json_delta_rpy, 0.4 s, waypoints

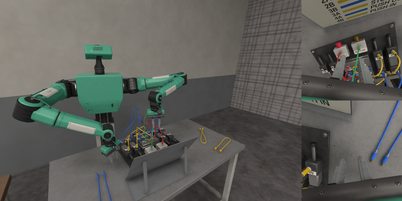R 455 44 103, -9 13 -99, 56 -81 -16, 28. L 413 340 266, -5 8 -100, -27 -96 -7, 28. Base. Camera 1225 15 706, -91 31 -29, 32 95 1

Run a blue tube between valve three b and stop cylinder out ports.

{"right": {"position": {"x": 21.1, "y": -68.1, "z": -23.3}, "rotation": {"roll": -16.4, "pitch": 20.8, "yaw": -15.2}}, "left": {"position": {"x": 14.0, "y": -123.8, "z": -57.7}, "rotation": {"roll": 4.0, "pitch": 15.0, "yaw": 4.2}}, "base": {"forward": 0.2, "left": 0.1, "turn_left": 0.0}}
